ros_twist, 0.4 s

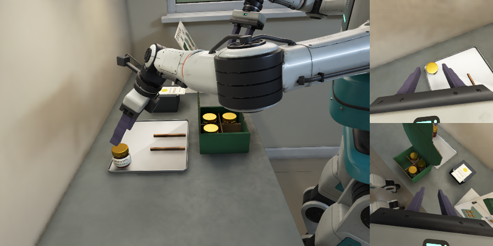R 477 -177 220, 21 45 -87, 90 -43 0, 45. L 654 308 123, 53 10 -84, 18 -98 0, 72. Base. Camera 200 795 523, 39 -77 -51, -90 -43 -5

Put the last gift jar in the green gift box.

right_twist: {linear: {x: 0.000, y: 0.000, z: 0.000}, angular: {x: 0.00, y: 0.00, z: 0.00}}
right_gripper: {position: 0.045}
left_twist: {linear: {x: 0.028, y: 0.004, z: -0.068}, angular: {x: 0.00, y: 0.00, z: 0.00}}
left_gripper: {position: 0.072}
cmd_vel: {linear: {x: 0.000, y: 0.000}, angular: {z: 0.000}}
